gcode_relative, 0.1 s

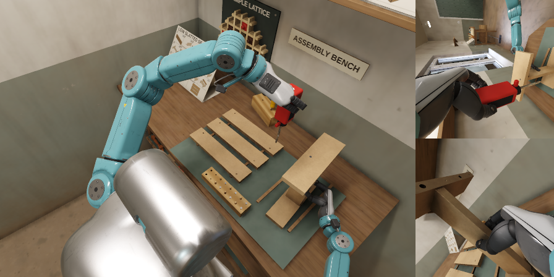R 592 -115 164, 1 100 0, 100 -1 1, 12, tips 13 31 124, 20 58 125, 5 58 125. L 528 16 529, 74 -12 -66, 16 99 1, 36, tips 16 -21 124, 23 -72 126, 7 -72 125. Base. Camera 22 -173 959, 46 45 -77, 70 -72 0

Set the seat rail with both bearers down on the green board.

T1 G91 G1 X-0.3 Y0.1 Z4.2 A0.0 B0.0 C0.0 S0.0
T2 G91 G1 X-13.0 Y21.7 Z-5.0 A-0.2 B-0.4 C-0.4 S20.4
